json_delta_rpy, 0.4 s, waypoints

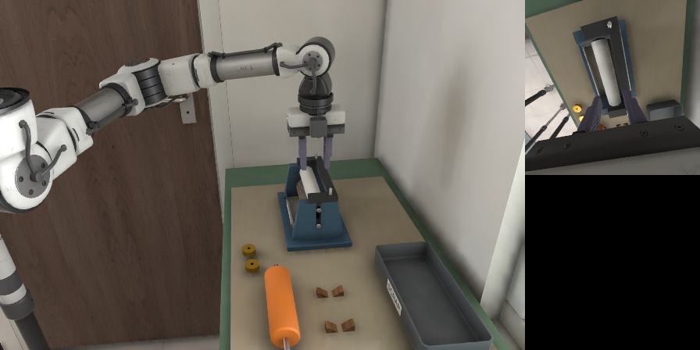R 775 125 175, 0 0 -100, 97 -23 0, 38. Base. Camera 463 -614 583, 22 85 -48, 96 -28 -5

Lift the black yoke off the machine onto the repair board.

{"arm": {"position": {"x": 32.3, "y": 17.7, "z": 0.0}, "rotation": {"roll": 0.4, "pitch": -1.0, "yaw": 0.0}}, "base": {"forward": -0.1, "left": 0.2, "turn_left": 0.0}}
